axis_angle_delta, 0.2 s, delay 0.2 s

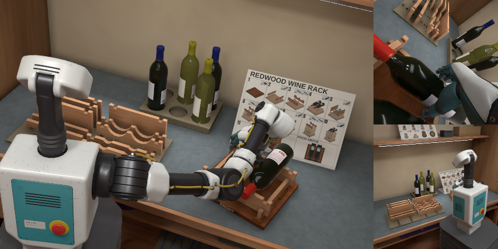R 513 -538 112, 15 -9 -99, 51 86 0, 91, tips 15 -5 125, 21 105 124, 5 98 125, -12 98 122, -28 99 105. Base. Camera -865 -305 1262, 79 -1 -61, 7 -99 10

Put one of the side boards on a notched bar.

position: 0.0 -0.1 5.8; gripper: 8.7; thumb: 0.0 0.0 0.0; index: 0.0 -0.7 0.1; middle: 0.0 0.1 0.0; ring: 0.0 0.0 0.0; little: 0.0 0.0 0.0
base: 0.0 0.0 0.0
